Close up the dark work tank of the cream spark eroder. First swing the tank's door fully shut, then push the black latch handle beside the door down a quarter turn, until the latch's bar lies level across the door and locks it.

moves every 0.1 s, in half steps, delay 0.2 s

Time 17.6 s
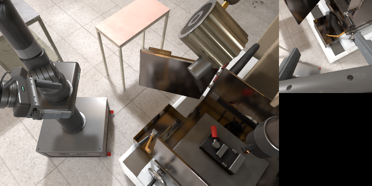C561 R445633317573564523545480413110e375599400

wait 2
Re509500502
hold
Re515500504
R502500504500500500460
R507504510499502502460
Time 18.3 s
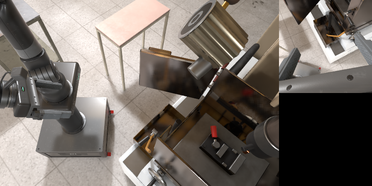C561 R445633317573564523545480413110e377598401

R515508527497504500460
R524512544496506499460
R535516562493510500460e491516574
R545522577490512500460e507524596
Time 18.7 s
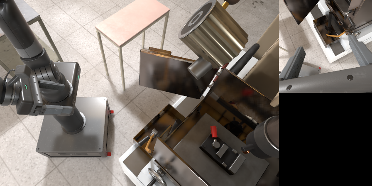C561 R446634319573565522544480413083e377599404

R550526586490512500460e506530605
R550526589490514500460e494536601
R549524590490514500460e484542596
R549524590490514500462e484546593
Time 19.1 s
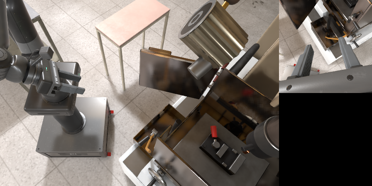C561 R455639335575565512537474411047e376604422

R550526589492514501500e486550587
R550526589492514501500e489554584
R552528587489512502500e491558581
R552528587490512500500e496562578
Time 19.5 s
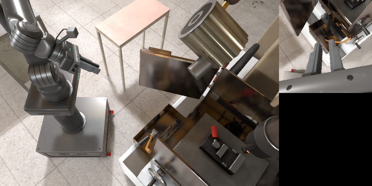C561 R467645357575566498527467409007e373616447

R552528587490514500500
R553528586490514500500
R554530584490512500500e509568567
R557532581490512500500e519572565
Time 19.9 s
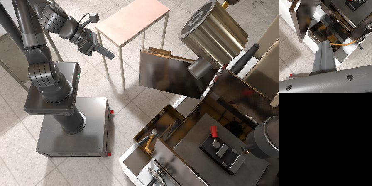C561 R477650373574566487519461410000e372626459

R558536579490514500500e524576561
R560538576490514500500e528576556
R565544570490512500500e535576549
R570550561490512500500e544574544
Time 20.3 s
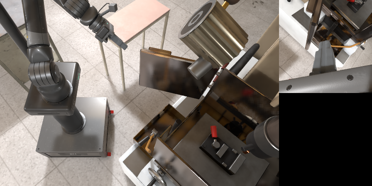C561 R489658391572565475510454412000e376642474

R569554548491512498500e549570538
R567556528493512500500e544544521
R558554509493510500500e534514505
R545546494494508501500
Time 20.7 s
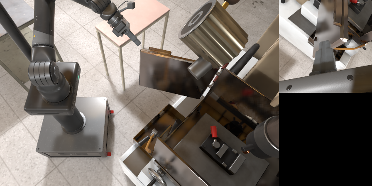C561 R505670405568562462500447415000e387660484

R531534489496506499500
R521522489
R510510493
R502504497499500502500
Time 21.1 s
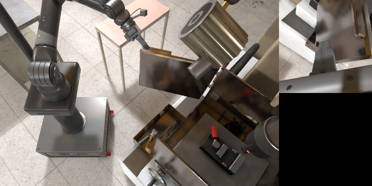C561 R513678404566561456496444417000e392662485

R500500500
R500498500500500500500
hold
R498500496
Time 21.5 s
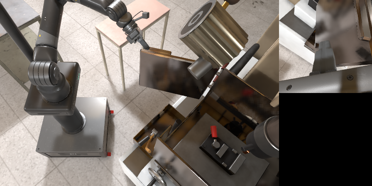C561 R515680404566560455495443418000e394662485

R496500489
R493498477
R488496463
R485496451
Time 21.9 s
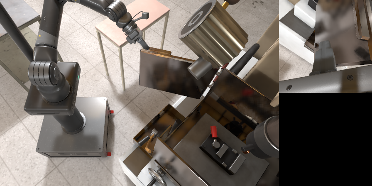C561 R514680402566560455495444417000e394661484

R482496438500504500500
R481496423501510498500e523470483
R482498408504516498500e541474479
R488500397505522496500e560482478
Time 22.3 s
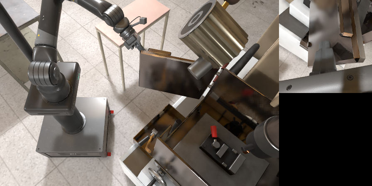C561 R511679390565560454494444417000e397654480

R496498394505528494500e577492478
R503498397506532492500e589506480
R508500403506534492500
R514500410506536492500
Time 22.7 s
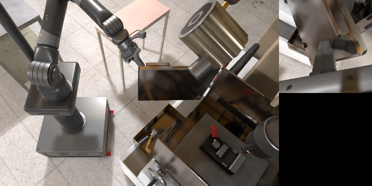C561 R509679369558560446477448418000e412651476

R521500413504536491500
R528500413504534491500
R535500411504534491500
R538500414502530491500e603540448
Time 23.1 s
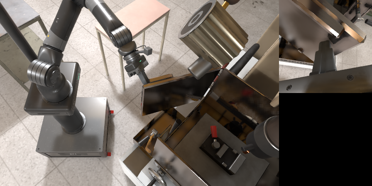C561 R512679352548560436456453423000e428655471

R541500423500524493500
R540500435499518494500
R537500445501512496500
R533500457500508497500
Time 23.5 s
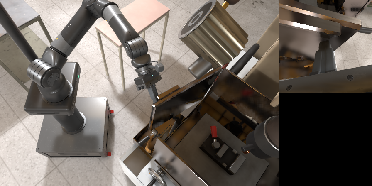C561 R522679332535559427436458435000e453664458

R527498468
R521500476
R512498484500500497500
R509500492
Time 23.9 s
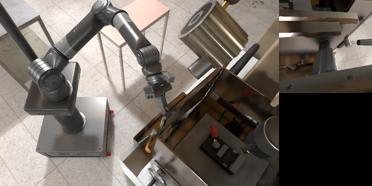C561 R528679323532558425433459439000e460665451

hold
hold
hold
R490496500
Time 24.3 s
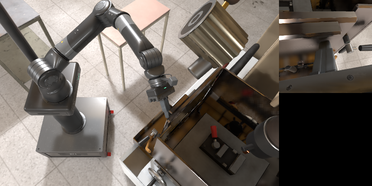C561 R530679322533558425432460439000e461665450

R478494499
R461492488
R448492473
R440492454e493464482
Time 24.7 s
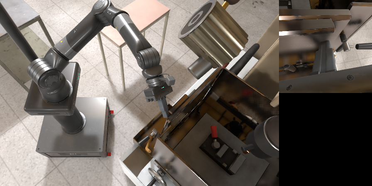C561 R527678321533558425432459439000e460664451

R442496441502500501500
R448504433
R455508433
R466512442
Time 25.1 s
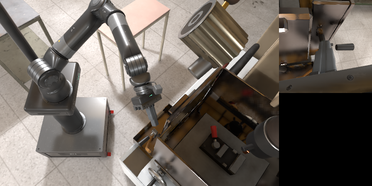C561 R514678309533558426432460438000e458653445

R475514453
R486514469
R493510482
R496504492
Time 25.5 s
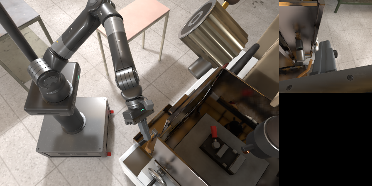C561 R508680299533559426432460438000e458647438

hold
hold
R502500501
hold
hold
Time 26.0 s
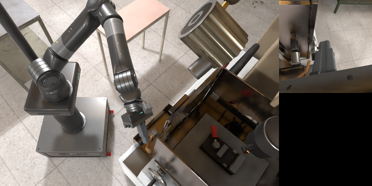C561 R508681298533558426432460438000e458646437

R497506498
R495512494
R492524491
R490536490
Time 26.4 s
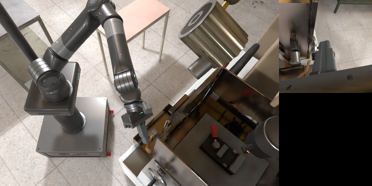C561 R507682297533558426432460438000e458646436

R492546494
R495550496e506506495
R499552502
R504550508
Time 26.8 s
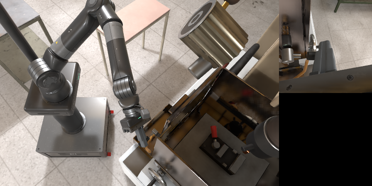C561 R506690296533558426432460438000e458644435

R512546514
R518542519
R520536523
R520526523
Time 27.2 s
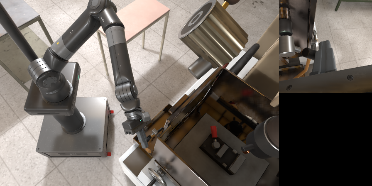C561 R508700298533558426432460439000e460646435

R520520520
R518514516
R513508513
R510504507
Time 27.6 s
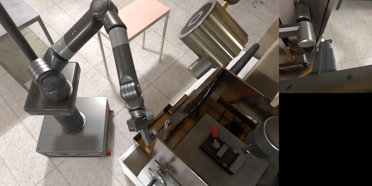C561 R512705302532558426432460439000e461652439

R508504506
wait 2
R498502506
R490498507
R476490515
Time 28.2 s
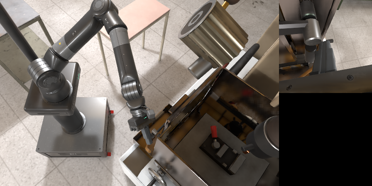C561 R512705302532558425432460439000e461652439

R463480522500500500540
R458476536500500500540
R457474543500500500540
R460472550500500500540
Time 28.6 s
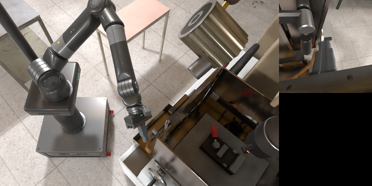C561 R507703306533558426432460438000e455648444

R461470551500500500540e459516557
R464470551502500501540e462524556
R465470549502502501540e459522554
R468470549500502500540e460522550
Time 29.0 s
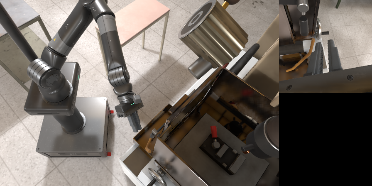C561 R499698316533558426432460438016e447649453

R470472545499500502540
R475476536499500502540
R481480528500500500540
R488486519500500500540
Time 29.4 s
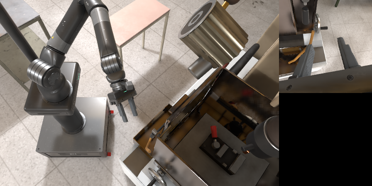C561 R491691327533559426433459438057e437654465

R493492510500500500540
R496496505
hold
hold
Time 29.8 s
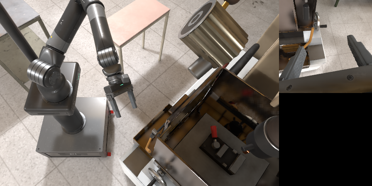C561 R489688330533559426432460438093e434655468

hold
hold
hold
hold
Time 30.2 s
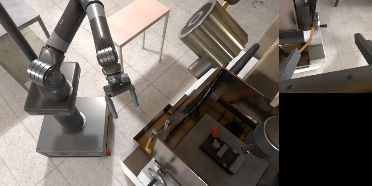C561 R488688331533559426432460438110e434655468

hold
hold
hold
hold
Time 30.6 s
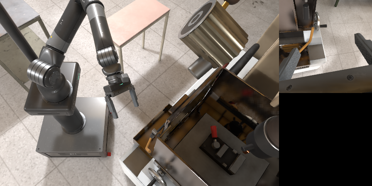C561 R488688330533559426432460438110e434655468

hold
hold
hold
hold
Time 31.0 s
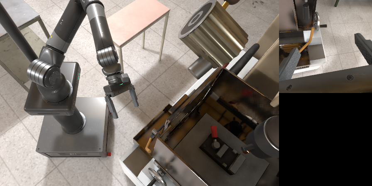C561 R488688330533559426432460438110e434655468

done
